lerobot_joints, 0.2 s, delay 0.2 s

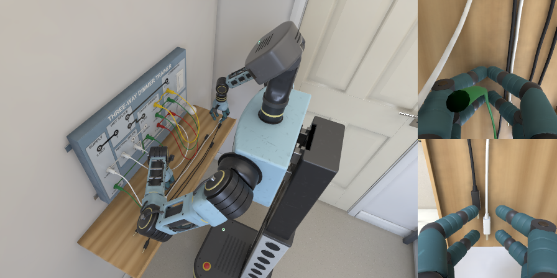R joints 68 82 -106 97 80 -53 19, 369 -455 47, 0 0 -100, 100 1 0, 20, tips 19 -18 131, 19 18 131, -19 18 131, -19 -18 131. L joints 40 21 -71 88 45 -85 60, 413 53 22, -1 -1 -100, -100 1 1, 0, tips 19 6 131, 19 -7 131, -19 -7 132, -19 6 132. Torso joints 799. Base. Camera 2 545 1016, 26 -62 -74, -90 -43 5
{"right_j1.pos": 67.7, "right_j2.pos": 81.7, "right_j3.pos": -105.6, "right_j4.pos": 96.9, "right_j5.pos": 80.3, "right_j6.pos": -53.0, "right_j7.pos": 18.6, "right_grip.pos": 18, "right_thumb_x.pos": 18.5, "right_thumb_y.pos": -18.4, "right_thumb_z.pos": 131.2, "right_index_x.pos": 18.6, "right_index_y.pos": 18.0, "right_index_z.pos": 131.0, "right_middle_x.pos": -18.6, "right_middle_y.pos": 18.2, "right_middle_z.pos": 131.0, "right_ring_x.pos": -18.6, "right_ring_y.pos": -18.0, "right_ring_z.pos": 131.3, "left_j1.pos": 39.8, "left_j2.pos": 21.0, "left_j3.pos": -71.3, "left_j4.pos": 87.7, "left_j5.pos": 44.6, "left_j6.pos": -84.8, "left_j7.pos": 60.2, "left_grip.pos": 0, "left_thumb_x.pos": 18.9, "left_thumb_y.pos": 6.2, "left_thumb_z.pos": 130.8, "left_index_x.pos": 18.6, "left_index_y.pos": -6.9, "left_index_z.pos": 131.4, "left_middle_x.pos": -18.6, "left_middle_y.pos": -7.1, "left_middle_z.pos": 131.6, "left_ring_x.pos": -18.6, "left_ring_y.pos": 6.3, "left_ring_z.pos": 131.8, "t1.pos": 798.6, "forward.pos": 0.0, "left.pos": 0.0, "turn_left.pos": 0.0}

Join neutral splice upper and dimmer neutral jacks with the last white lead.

{"right_j1.pos": 67.7, "right_j2.pos": 81.7, "right_j3.pos": -105.6, "right_j4.pos": 96.9, "right_j5.pos": 80.3, "right_j6.pos": -53.0, "right_j7.pos": 18.6, "right_grip.pos": 19, "right_thumb_x.pos": 18.5, "right_thumb_y.pos": -18.7, "right_thumb_z.pos": 131.6, "right_index_x.pos": 18.6, "right_index_y.pos": 17.9, "right_index_z.pos": 130.6, "right_middle_x.pos": -18.6, "right_middle_y.pos": 18.9, "right_middle_z.pos": 131.8, "right_ring_x.pos": -18.6, "right_ring_y.pos": -18.0, "right_ring_z.pos": 131.3, "left_j1.pos": 39.9, "left_j2.pos": 21.8, "left_j3.pos": -71.0, "left_j4.pos": 88.8, "left_j5.pos": 44.9, "left_j6.pos": -85.3, "left_j7.pos": 60.3, "left_grip.pos": 18, "left_thumb_x.pos": 18.9, "left_thumb_y.pos": 18.2, "left_thumb_z.pos": 130.8, "left_index_x.pos": 18.6, "left_index_y.pos": -17.9, "left_index_z.pos": 130.7, "left_middle_x.pos": -18.6, "left_middle_y.pos": -18.1, "left_middle_z.pos": 130.6, "left_ring_x.pos": -18.6, "left_ring_y.pos": 17.8, "left_ring_z.pos": 130.9, "t1.pos": 798.6, "forward.pos": 0.0, "left.pos": 0.0, "turn_left.pos": 0.0}
